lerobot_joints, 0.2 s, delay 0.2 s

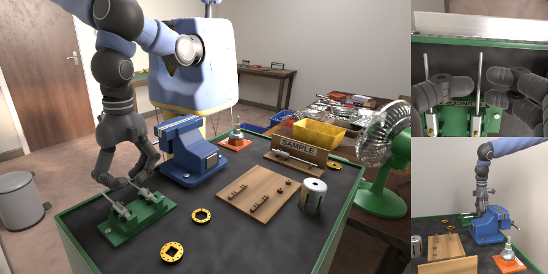R joints 9 117 -24 107 -68 21 13, 484 -779 37, 0 0 -100, -1 100 0, 13, tips 0 -18 159, 15 17 160, -15 17 160. Torso joints 635. Base. Camera 920 -1001 369, -60 68 -42, 75 67 1
{"j1.pos": 8.9, "j2.pos": 117.2, "j3.pos": -24.1, "j4.pos": 107.4, "j5.pos": -68.2, "j6.pos": 20.9, "j7.pos": 13.3, "grip.pos": 8, "thumb_x.pos": 0.0, "thumb_y.pos": -18.2, "thumb_z.pos": 158.7, "index_x.pos": 15.2, "index_y.pos": 17.1, "index_z.pos": 160.2, "middle_x.pos": -15.2, "middle_y.pos": 16.6, "middle_z.pos": 159.9, "t1.pos": 635.2, "forward.pos": 0.0, "left.pos": 0.0, "turn_left.pos": 0.0}

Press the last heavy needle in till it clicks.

{"j1.pos": 17.7, "j2.pos": 120.1, "j3.pos": -34.4, "j4.pos": 111.9, "j5.pos": -65.9, "j6.pos": 20.7, "j7.pos": 12.6, "grip.pos": 8, "thumb_x.pos": 0.0, "thumb_y.pos": -17.8, "thumb_z.pos": 158.7, "index_x.pos": 15.2, "index_y.pos": 16.6, "index_z.pos": 160.1, "middle_x.pos": -15.2, "middle_y.pos": 16.3, "middle_z.pos": 159.9, "t1.pos": 635.2, "forward.pos": 0.0, "left.pos": 0.0, "turn_left.pos": 0.0}
